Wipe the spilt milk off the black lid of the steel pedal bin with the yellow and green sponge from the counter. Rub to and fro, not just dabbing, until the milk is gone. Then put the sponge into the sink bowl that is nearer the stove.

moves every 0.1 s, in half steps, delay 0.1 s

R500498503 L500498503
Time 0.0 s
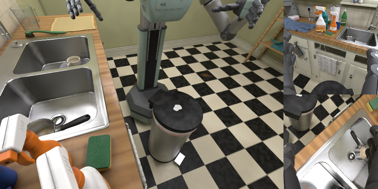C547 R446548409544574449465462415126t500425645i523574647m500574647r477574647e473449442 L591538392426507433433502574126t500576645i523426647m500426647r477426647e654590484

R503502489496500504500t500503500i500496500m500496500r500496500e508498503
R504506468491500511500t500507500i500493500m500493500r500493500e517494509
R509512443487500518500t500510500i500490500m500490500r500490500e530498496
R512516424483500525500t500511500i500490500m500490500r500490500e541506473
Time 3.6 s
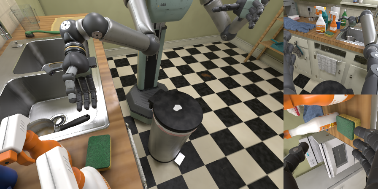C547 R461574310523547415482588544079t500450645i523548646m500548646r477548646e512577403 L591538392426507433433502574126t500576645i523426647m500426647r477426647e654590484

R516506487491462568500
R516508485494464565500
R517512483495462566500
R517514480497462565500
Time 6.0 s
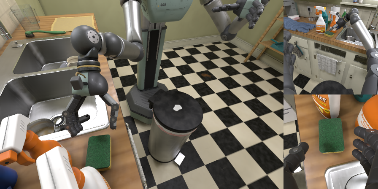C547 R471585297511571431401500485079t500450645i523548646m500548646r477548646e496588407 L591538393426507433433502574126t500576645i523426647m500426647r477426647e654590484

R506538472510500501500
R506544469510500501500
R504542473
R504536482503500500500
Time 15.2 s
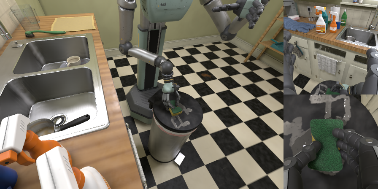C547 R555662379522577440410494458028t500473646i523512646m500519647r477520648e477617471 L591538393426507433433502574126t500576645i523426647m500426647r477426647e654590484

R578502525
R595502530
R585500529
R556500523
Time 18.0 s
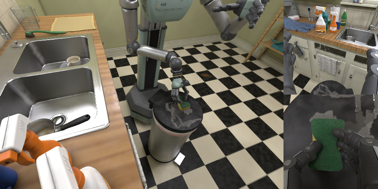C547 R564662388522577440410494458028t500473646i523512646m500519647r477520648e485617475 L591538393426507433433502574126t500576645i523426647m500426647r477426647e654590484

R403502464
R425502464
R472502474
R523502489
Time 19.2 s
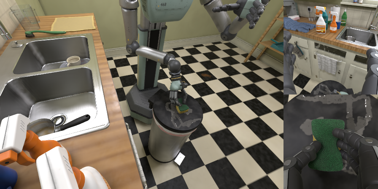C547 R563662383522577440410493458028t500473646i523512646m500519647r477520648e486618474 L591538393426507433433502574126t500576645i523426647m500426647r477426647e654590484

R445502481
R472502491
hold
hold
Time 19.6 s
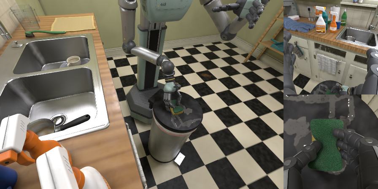C547 R557662380522577440410494458028t500473646i523512646m500519647r477520648e482617475 L591538393426507433433502574126t500576645i523426647m500426647r477426647e654590484

hold
R490500484
R482502462
R476502442
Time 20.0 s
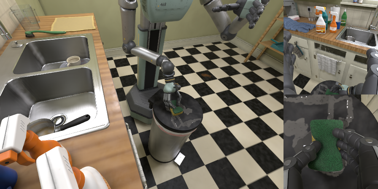C547 R555662377522577440410493458028t500473646i523512646m500519647r477520648e482617474 L591538393426507433433502574126t500576645i523426647m500426647r477426647e654590484

R476502431
R481500426
R489502426
R502500434
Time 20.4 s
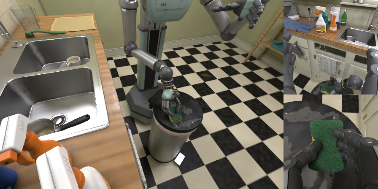C547 R552662362522577440410493458028t500473646i523512646m500519647r477520648e486617468 L591538393426507433433502574126t500576645i523426647m500426647r477426647e654590484

R512500444
R526502463
R540500483
R552500502
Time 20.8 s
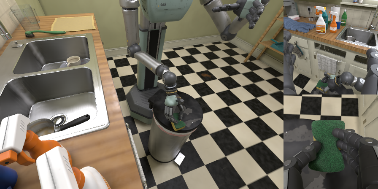C547 R558662353522577440409493458028t500473646i523512646m500519647r477520648e493616460 L591538393426507433433502574126t500576645i523426647m500426647r477426647e654590484

R559500512
R563500519
R565502523
R562502523
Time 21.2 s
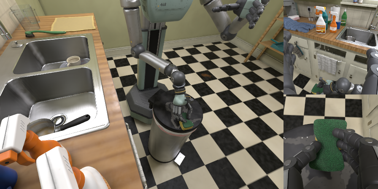C547 R571662356522577440409493458028t500473646i523512646m500519647r477521648e500615457 L591538393426507433433502574126t500576645i523426647m500426647r477426647e654590484

R562500523
R558500522
R556502523e528490483
R549502522e517490478
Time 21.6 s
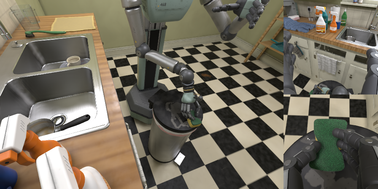C547 R583662361522577440409493458028t500473646i523512646m500519647r477521648e507613455 L591538393426507433433502574126t500576645i523426647m500426647r477426647e654590484

R542500520e511492477
R531500517
R515502516e504498493
R496500513
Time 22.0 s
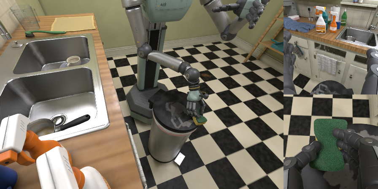C547 R590662364522577440409493458028t500473646i523512646m500519647r477521648e509612452 L591538393426507433433502574126t500576645i523426647m500426647r477426647e654590484

R473500507
R456502501
R441502494
R432502488
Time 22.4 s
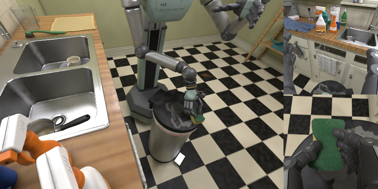C547 R583662365522577440409493458028t500473646i523512646m500519647r477520648e502614454 L591538393426507433433502574126t500576645i523426647m500426647r477426647e654590484

R429504485e452510511
R431502481
R429502480
R431502478
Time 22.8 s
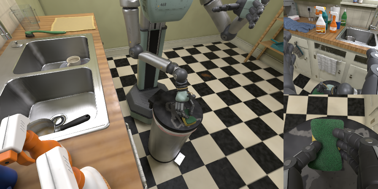C547 R569662361522577440409494458028t500473646i523512646m500519647r477520648e493616457 L591538393426507433433502574126t500576645i523426647m500426647r477426647e654590484

R432502477
R435502480e469502508
R442502484
R459502498
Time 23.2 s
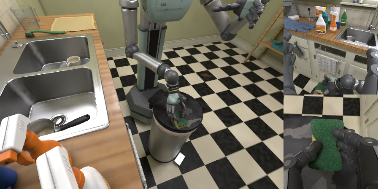C547 R556662357522577440409494458028t500473646i523512646m500519647r477520648e487617460 L591538393426507433433502574126t500576645i523426647m500426647r477426647e654590484

R480502514
R501504530
R519502540
R520502534
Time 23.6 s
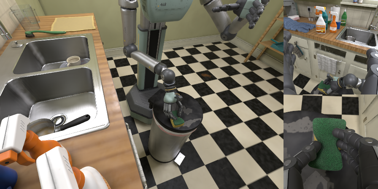C547 R556662362522577440409494458028t500473646i523512646m500519647r477520648e485617463 L591538393426507433433502574126t500576645i523426647m500426647r477426647e654590484

hold
hold
R497480506499500499500
R496460510
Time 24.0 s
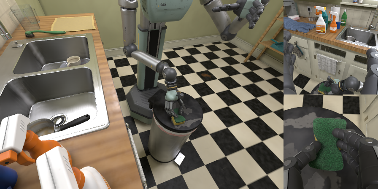C547 R557661364522577440409494458028t500473646i523512646m500519647r477520648e484617464 L591538392426507433433502574126t500576645i523426647m500426647r477426647e654590484

R487438510496502499500
R475422505497504497500
R459414501499506496500e468496479
R445410495499510496500
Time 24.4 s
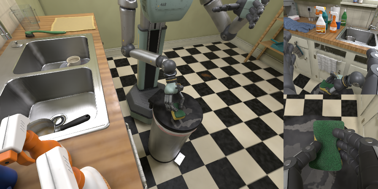C547 R552645365522575438408495461028t500473646i523512646m500519647r477520648e479617462 L591538393426507433433502574126t500576645i523426647m500426647r477426647e654590484

R434412490499510496500
R429416485500510494500
R424420485501512496500
R421424485503512494500
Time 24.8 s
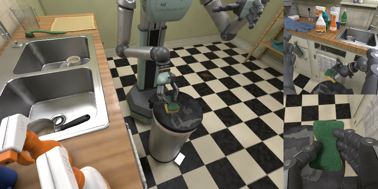C547 R537627362520574436405498468028t500473646i523512646m500518647r477520648e470615457 L591538393426507433433502574126t500576645i523426647m500426647r477426647e654590484

R417426481503512494500
R418434482501512496500
R418434480501512496500
R412436480501514496500
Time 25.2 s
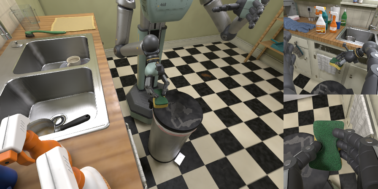C547 R520612358517575436403502477028t500473646i523512646m500518647r477520648e470615456 L591538393426507433433502574126t500576645i523426647m500426647r477426647e654590484

R411440481501514496500
R407442482501512496500
R405448484500512497500
R401454485499512496500
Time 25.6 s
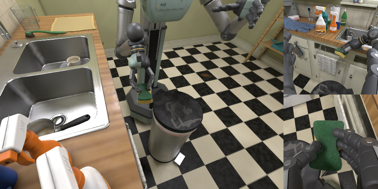C547 R500599353514575435401506486028t500473646i523512646m500518647r477520648e472614451 L591538392426507433433502574126t500576645i523426647m500426647r477426647e654590484

R397460486497512497500
R397468489496512499500
R393474491496512499500
R393482494494512497500
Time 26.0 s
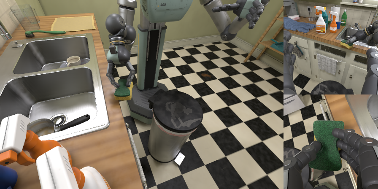C547 R477592350510573432401508494028t500473646i523512646m500518647r477520648e476613446 L591538393426507433433502574126t500576645i523426647m500426647r477426647e654590484

R394492495492512500500
R394500498491512503500
R390508502491512503500
R394514503490510501500
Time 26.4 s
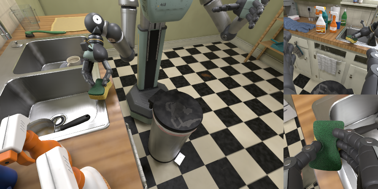C547 R454591349505568427400509501028t500473646i523512646m500518647r477520648e484612441 L591538392426507433433502574126t500576645i523426647m500426647r477426647e654590484

R392524505489510503500
R395532505489510506500
R401538508493512507500
R404546508496516507500
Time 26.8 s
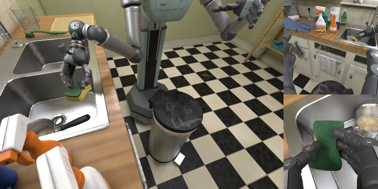C547 R431598350498562421401507508028t500473646i523512646m500518647r477520648e497604427 L591538392426507433433502574126t500576645i523426647m500426647r477426647e654590484

R409556508500520506500
R417564506504524504500
R428574507510528504500
R441582505516530502500
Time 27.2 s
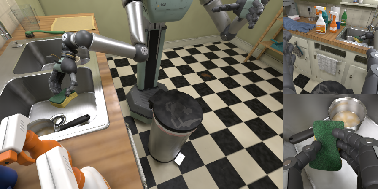C547 R413612352484563424403504524028t500473646i523512646m500518647r477520648e504589410 L591538392426507433433502574126t500576645i523426647m500426647r477426647e654590484

R460584503520532500500
R472580503523532497500
R484574501523530495500e511476486
R490566504520528494500
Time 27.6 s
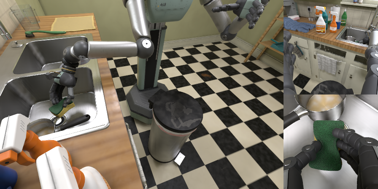C547 R406630352471574439411502545028t500473646i523512646m500518647r477520648e507580404 L591538392426507433433502574126t500576645i523426647m500426647r477426647e654590484

R497554503517524494500
R501540501513518496500
R501526501509512497500
R501516501506506497500
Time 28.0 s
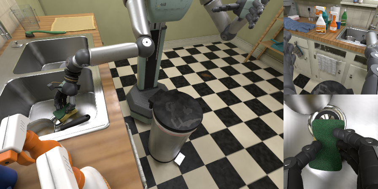C547 R406640353466580451418500557028t500473646i523512646m500518647r477520648e507579403 L591538393426507433433502574126t500576645i523426647m500426647r477426647e654590484

R501512501503504497500
hold
hold
hold
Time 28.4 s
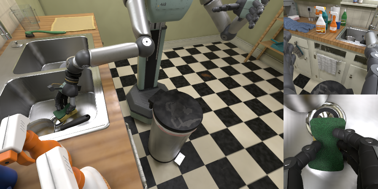C547 R406641353466581453419500558028t500473646i523512646m500519647r477520648e507579403 L591538393426507433433502574126t500576645i523426647m500426647r477426647e654590484

R499500501500500500500
hold
hold
hold
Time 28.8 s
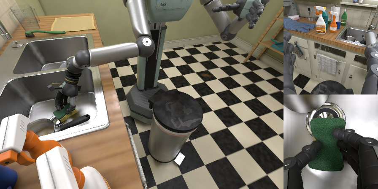C547 R406640353466581453419500558028t500473646i523512646m500519647r477520648e507579403 L591538393426507433433502574126t500576645i523426647m500426647r477426647e654590484

Rt500504499i500503501m500497500r500496499
Rt500493500i500515502m500510501r500508500
Rt500480500i500532502m500525501r500524500
Rt500475499i500537500m500527500r500525500
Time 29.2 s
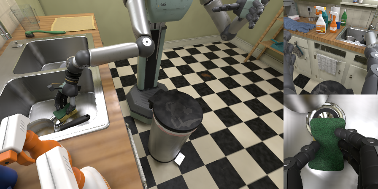C547 R406641353466581453419500558045t500465646i523525648m500528649r477529648e507579403 L591538393426507433433502574126t500576645i523426647m500426647r477426647e654590484

Rt500477498m500528497r500527497
Rt500481497i500516498m500516497r500516498
Rt500492498m500508498
Rt500499500r500502500
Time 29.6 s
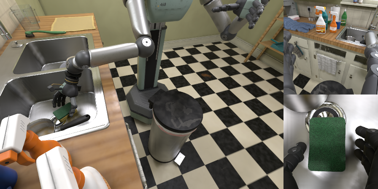C547 R406641353466581453419500558092t500443644i523552647m500553646r477553647e507579403 L591538392426507433433502574126t500576645i523426647m500426647r477426647e654590484

hold
hold
R499496501
R497494503
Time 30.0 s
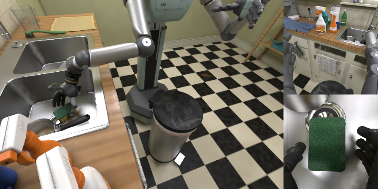C547 R406641353466581453419500558091t500445645i523553647m500553646r477553647e507579403 L591538392426507433433502574126t500576645i523426647m500426647r477426647e654590484

R496488504
R497476506
R499462504
R499444501500498500500
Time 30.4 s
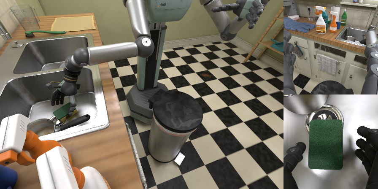C547 R405636353466581453419500558090t500445645i523553647m500553646r477553647e506578402 L591538392426507433433502574126t500576645i523426647m500426647r477426647e654590484

R499428499
R499416496
R500408494496500501500
R503406492493502504500e502448473
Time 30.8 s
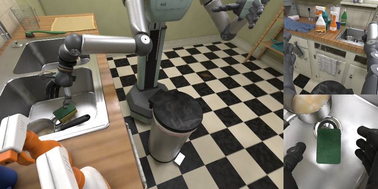C547 R405619352465580451418500558090t500445645i523553647m500553646r477553647e503573398 L591538392426507433433502574126t500576645i523426647m500426647r477426647e654590484

R503408489491504506500e517430469
R504408484490506507500e524426473
R503412486490508507500e533428479
R504420487490510507500e530444490
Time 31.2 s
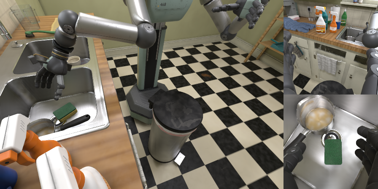C547 R406599349459575448421500561090t500445645i523553647m500553646r477553647e508557392 L591538392426507433433502574126t500576645i523426647m500426647r477426647e654590484

R504436490491508506500
R501452493494506506500
R500468494496504504500
R500484497
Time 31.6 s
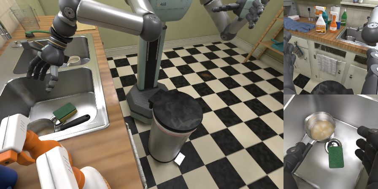C547 R406588347454571446424500565090t500445645i523553647m500553646r477553647e512552392 L591538392426507433433502574126t500576645i523426647m500426647r477426647e654590484

R499494501
hold
hold
hold
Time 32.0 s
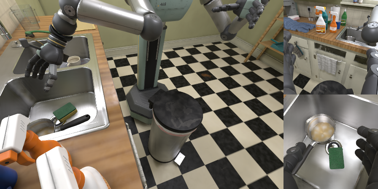C547 R406588347454570446424500565090t500445645i523553647m500553646r477553647e512552392 L591538392426507433433502574126t500576645i523426647m500426647r477426647e654590484

hold
R500500503
hold
R500500503
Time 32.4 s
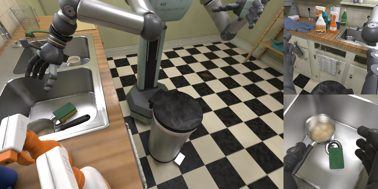C547 R406588347454570446424500565090t500445645i523553647m500553646r477553647e512552392 L591538392426507433433502574126t500576645i523426647m500426647r477426647e654590484

hold
hold
hold
hold
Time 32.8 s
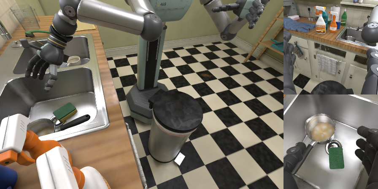C547 R406588347454570446424500565090t500445645i523553647m500553646r477553647e512552392 L591538392426507433433502574126t500576645i523426647m500426647r477426647e654590484

hold
hold
hold
hold
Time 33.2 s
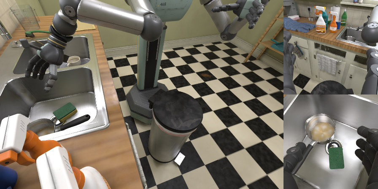C547 R406588347454570446424500565090t500445645i523553647m500553646r477553647e512552392 L591538392426507433433502574126t500576645i523426647m500426647r477426647e654590484

hold
hold
hold
hold
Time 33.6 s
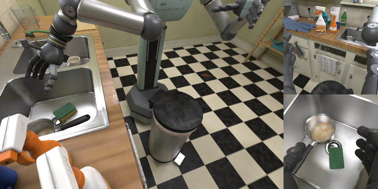C547 R406588347454570446424500565090t500445645i523553647m500553646r477553647e512552392 L591538392426507433433502574126t500576645i523426647m500426647r477426647e654590484

hold
hold
hold
hold
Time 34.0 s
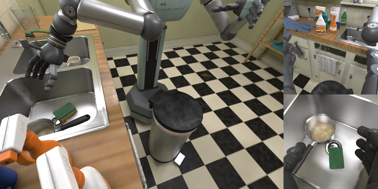C547 R406588347454570446424500565090t500445645i523553647m500553646r477553647e512552392 L591538392426507433433502574126t500576645i523426647m500426647r477426647e654590484

done
